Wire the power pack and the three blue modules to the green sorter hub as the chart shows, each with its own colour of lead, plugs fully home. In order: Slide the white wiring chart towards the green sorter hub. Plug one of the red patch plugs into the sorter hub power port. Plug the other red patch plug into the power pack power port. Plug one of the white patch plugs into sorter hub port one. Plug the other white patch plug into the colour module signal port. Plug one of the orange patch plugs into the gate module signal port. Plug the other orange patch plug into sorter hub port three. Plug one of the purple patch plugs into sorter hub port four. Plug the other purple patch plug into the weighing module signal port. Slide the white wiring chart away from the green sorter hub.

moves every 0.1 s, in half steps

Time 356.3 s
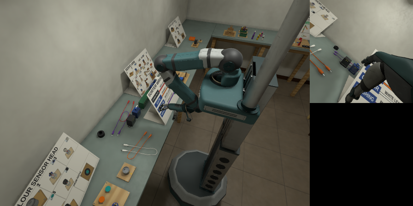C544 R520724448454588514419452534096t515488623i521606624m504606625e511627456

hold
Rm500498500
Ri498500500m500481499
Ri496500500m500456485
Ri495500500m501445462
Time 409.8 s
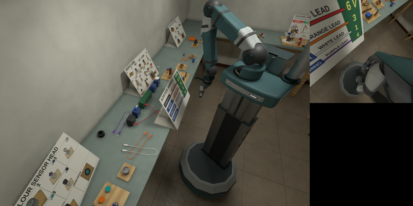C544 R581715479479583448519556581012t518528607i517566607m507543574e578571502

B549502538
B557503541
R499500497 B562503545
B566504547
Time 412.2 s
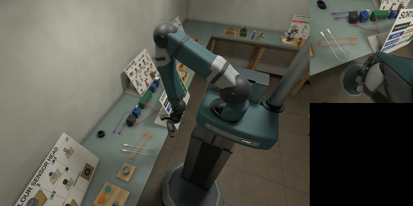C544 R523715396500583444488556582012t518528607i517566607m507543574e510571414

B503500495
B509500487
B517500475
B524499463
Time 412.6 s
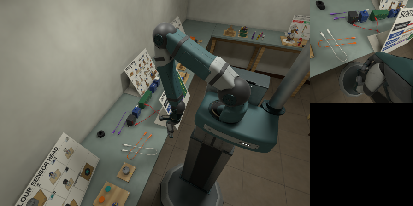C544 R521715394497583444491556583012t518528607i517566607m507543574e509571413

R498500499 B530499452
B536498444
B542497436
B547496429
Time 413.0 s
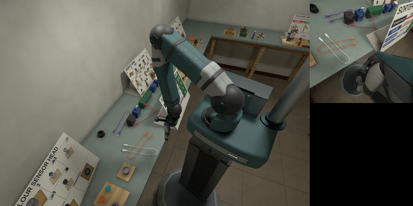C544 R515715390488583445505556583012t518528607i517566607m507543574e506571411

B551496424
B555495421
B557495417
B558495417
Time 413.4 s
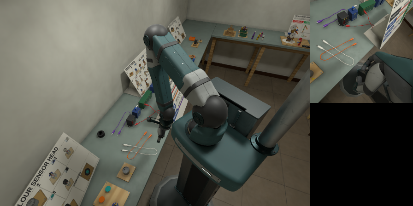C544 R504715387476583449524556580012t518528607i517566607m507543574e501571409

B559494417
B559494418
B557495421
B554495426
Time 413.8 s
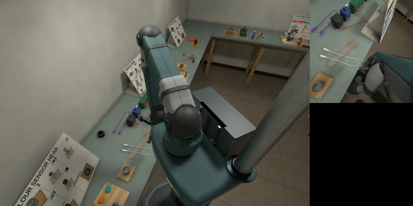C544 R492715386464583457543556571012t518528607i517566607m507543574e495571408

B552495429
B548496436
B543497444
B537497450
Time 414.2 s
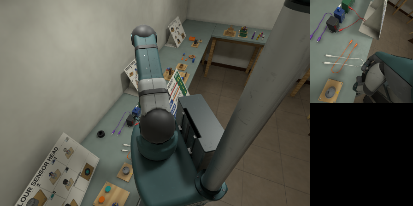C544 R483715387457583464555556562012t518528607i517566607m507543574e490571408

B531498457
B525498467
B518498477
B510499486
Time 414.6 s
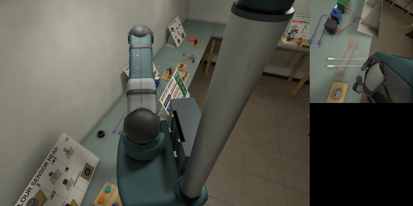C544 R478715388454583468561556556012t518528607i517566607m507543574e487571409

hold
R502500500
hold
hold
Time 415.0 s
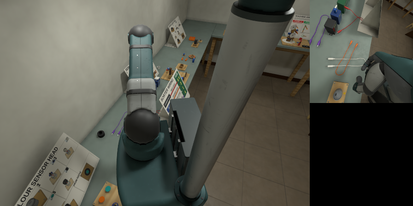C544 R478715388454583468561556556012t518528607i517566607m507543574e486571409

hold
hold
hold
hold
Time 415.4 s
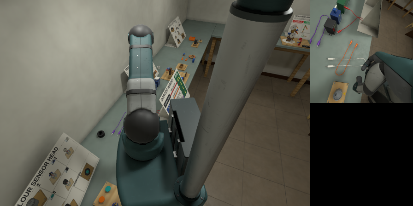C544 R478715388453583469561556556012t518528607i517566607m507543574e486571409

hold
R498510517504498501500t499493500i499507500 B500500500
R495520536510494500500
R490532558516488500500t499495500
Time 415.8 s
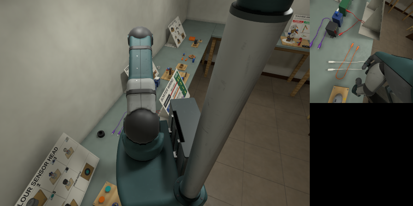C544 R477718393454584471559553561021t517522607i517572607m507543574e486573410

R488544575522486499500
R487550588527486500500
R486552592529486499500
R486554594529486499500
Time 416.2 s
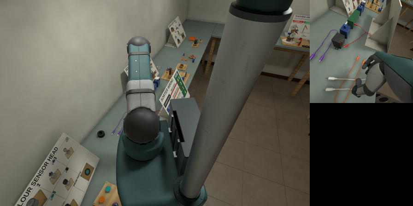C544 R474729412458589482552540576022t516521607i517573607m507543574e483583413

R486556594528486497500
R487556596530486497500
R489554596530486497500
R488554594530488497500
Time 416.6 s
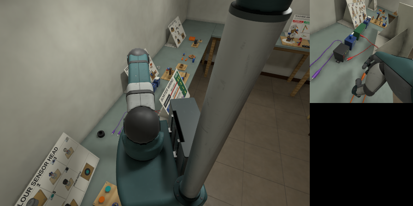C544 R471741433461592496544522587022t516521607i517573607m507543574e482598416

R488554594530488497500
R489552587528490495500
R491546579526490496500
R494534559520494497500
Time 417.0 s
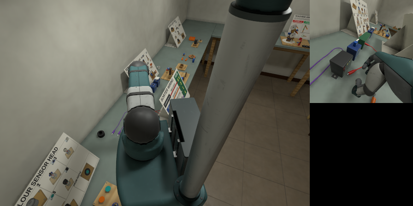C544 R469751451463592511537504593022t516521607i517573607m507543574e481613416

R497522538514496499500
R498512519
hold
hold
hold
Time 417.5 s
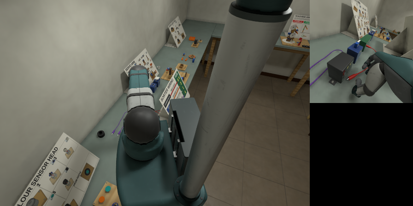C544 R468754455464592514536500593022t516521607i517573607m507543574e481618416

hold
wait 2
R484514504500496500500
R470530505500492500500
R468538506500492500500
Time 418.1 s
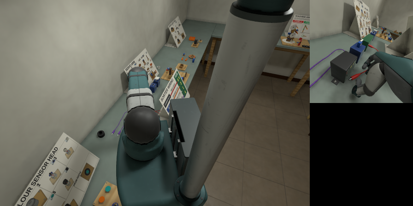C544 R465757456463592513534500594022t516521607i517573607m507543574e479622415

R476538504
R489532499500498500500
R501522494
R506512490
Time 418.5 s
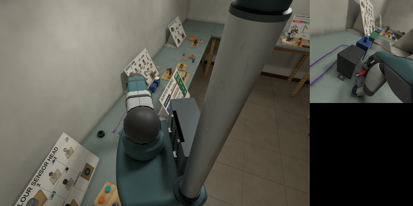C544 R463763456463592512532500595022t516521607i517573607m507543574e477628413

R509504487500502500500
R513500485
R513500485500502500500
R508500490
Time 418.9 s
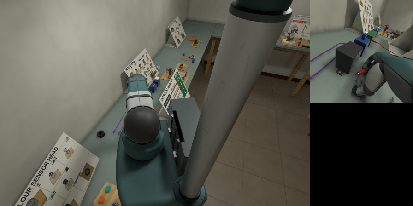C544 R465764453463592513533500594021t517522606i517573607m507543574e478629413

hold
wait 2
Rt499499500
hold
hold
